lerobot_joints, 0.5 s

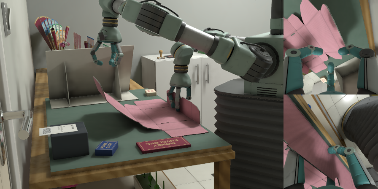R joints 97 2 -95 102 -116 97 81, 401 93 30, 3 6 -100, -98 19 -2, 28, tips 0 -34 145, -1 0 137, -26 15 146. L joints 124 39 -112 69 -115 123 36, 568 348 238, 7 8 -99, 61 78 11, 44, tips 0 30 133, 26 -15 133, -27 -15 133. Torso joints 188. Base. Camera -364 1387 439, 58 -78 -23, -81 -59 -4
{"right_j1.pos": 96.8, "right_j2.pos": 2.1, "right_j3.pos": -95.3, "right_j4.pos": 101.7, "right_j5.pos": -116.1, "right_j6.pos": 96.5, "right_j7.pos": 81.1, "right_grip.pos": 20, "right_thumb_x.pos": 0.0, "right_thumb_y.pos": -34.2, "right_thumb_z.pos": 145.2, "right_index_x.pos": -1.2, "right_index_y.pos": 0.0, "right_index_z.pos": 136.7, "right_middle_x.pos": -26.1, "right_middle_y.pos": 15.2, "right_middle_z.pos": 146.4, "left_j1.pos": 124.3, "left_j2.pos": 39.3, "left_j3.pos": -111.8, "left_j4.pos": 69.2, "left_j5.pos": -114.7, "left_j6.pos": 122.7, "left_j7.pos": 35.7, "left_grip.pos": 31, "left_thumb_x.pos": 0.0, "left_thumb_y.pos": 30.1, "left_thumb_z.pos": 132.8, "left_index_x.pos": 25.9, "left_index_y.pos": -15.1, "left_index_z.pos": 132.8, "left_middle_x.pos": -26.6, "left_middle_y.pos": -14.9, "left_middle_z.pos": 132.6, "t1.pos": 188.4, "forward.pos": 0.0, "left.pos": 0.0, "turn_left.pos": 0.0}

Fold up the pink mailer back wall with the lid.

{"right_j1.pos": 96.5, "right_j2.pos": 1.5, "right_j3.pos": -96.4, "right_j4.pos": 101.3, "right_j5.pos": -116.5, "right_j6.pos": 96.8, "right_j7.pos": 81.1, "right_grip.pos": 22, "right_thumb_x.pos": 0.0, "right_thumb_y.pos": -31.7, "right_thumb_z.pos": 144.3, "right_index_x.pos": -5.0, "right_index_y.pos": -2.5, "right_index_z.pos": 134.2, "right_middle_x.pos": -25.0, "right_middle_y.pos": 20.1, "right_middle_z.pos": 148.6, "left_j1.pos": 118.8, "left_j2.pos": 35.6, "left_j3.pos": -113.8, "left_j4.pos": 53.8, "left_j5.pos": -116.9, "left_j6.pos": 115.9, "left_j7.pos": 26.8, "left_grip.pos": 31, "left_thumb_x.pos": 0.0, "left_thumb_y.pos": 30.1, "left_thumb_z.pos": 132.8, "left_index_x.pos": 25.8, "left_index_y.pos": -15.1, "left_index_z.pos": 132.9, "left_middle_x.pos": -26.7, "left_middle_y.pos": -14.9, "left_middle_z.pos": 132.6, "t1.pos": 188.1, "forward.pos": 0.0, "left.pos": 0.0, "turn_left.pos": 0.0}
